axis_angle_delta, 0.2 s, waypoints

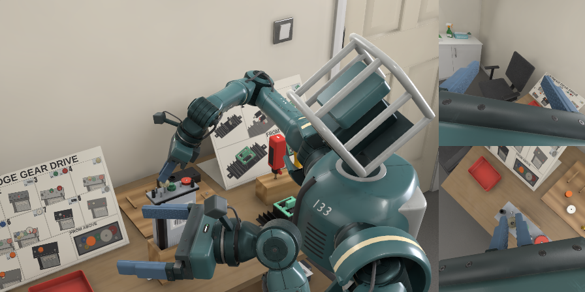R 432 -290 319, 49 -7 -87, -14 -99 0, 14. L 474 295 598, 95 -30 -11, -30 -95 7, 110. Base. Camera 430 1009 1184, -9 -85 -52, -99 11 0

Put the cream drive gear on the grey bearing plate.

right position: 0.1 0.0 -0.3; gripper: 0.0
left position: 0.0 0.0 0.0
base: 0.0 0.0 0.0
